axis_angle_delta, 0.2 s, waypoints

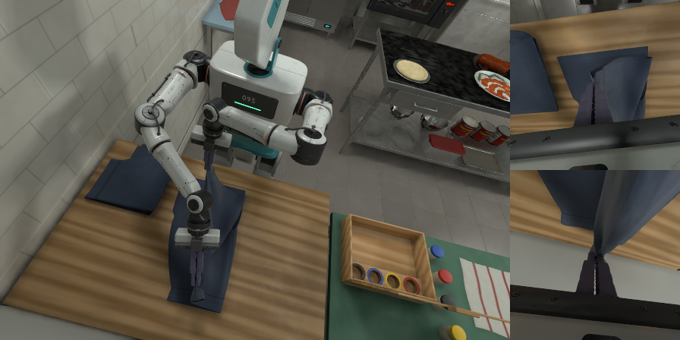R 705 42 953, 69 23 -69, -31 95 0, 4. L 331 -75 1015, 17 -3 -99, -12 99 -5, 2. Base. Camera 808 140 1805, -56 -5 -83, -29 94 15

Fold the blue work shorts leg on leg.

right position: 0.2 -1.2 -1.4; rotation: -0.01 -0.07 1.00 0.1; gripper: 0.1
left position: 0.1 -2.1 -2.5; rotation: -0.63 -0.52 0.58 0.9; gripper: 0.0
